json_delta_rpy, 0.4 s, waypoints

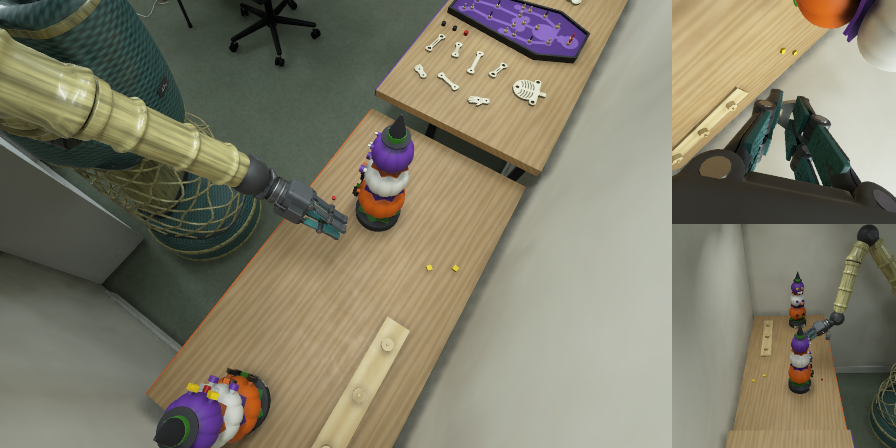R 759 -351 212, 85 -18 -49, 52 34 78, 15. Base. Camera 809 -649 947, -7 38 -92, 99 15 -1

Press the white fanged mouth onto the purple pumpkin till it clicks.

{"arm": {"position": {"x": -2.5, "y": 103.0, "z": 52.6}, "rotation": {"roll": 12.6, "pitch": -20.6, "yaw": -11.7}, "grip": 0.08}}
